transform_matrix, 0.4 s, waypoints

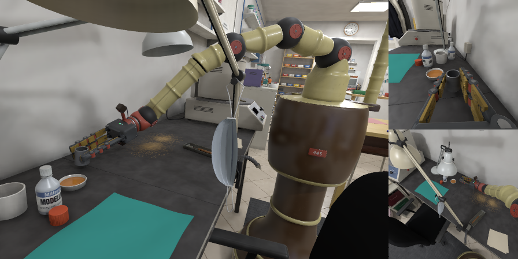R 667 -688 51, 95 -17 -25, -15 -99 8, 36. Camera 1088 -185 313, -90 -34 -28, -37 93 8
matrix: 0.261 -0.151 0.953 0.667 0.039 -0.985 -0.167 -0.688 0.964 0.080 -0.252 0.051; gripper: 0.036

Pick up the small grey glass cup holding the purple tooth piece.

matrix: 0.305 -0.027 0.952 0.668 0.320 -0.938 -0.129 -0.688 0.897 0.344 -0.277 0.069; gripper: 0.026
